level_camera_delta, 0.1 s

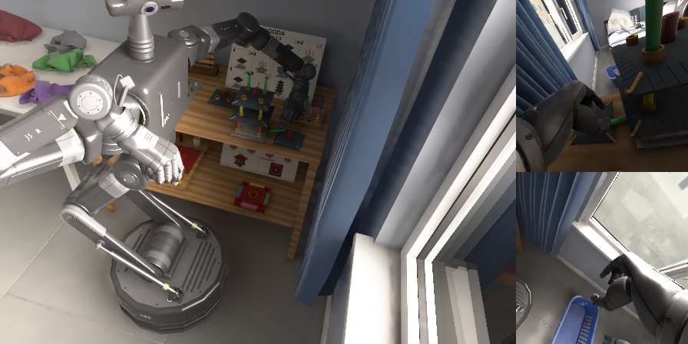R -159 596 572, 0 100 -1, 99 0 -16, 23, tips 15 20 125, 15 73 125, 7 44 74, -10 40 66, -22 39 59. L 173 935 1254, -35 91 -20, 3 22 97, 9, tips 15 -30 124, 15 -64 125, 6 -44 74, -10 -40 66, -21 -39 60. Base. Camera 1757, 6 70 71, 100 -8 0

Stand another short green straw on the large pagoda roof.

R500500500500500500500t500500500i500500500m500500500r500500500l500500500 L499503500500500500501t500500500i500500500m500500500r500499500l500500500 B500500500
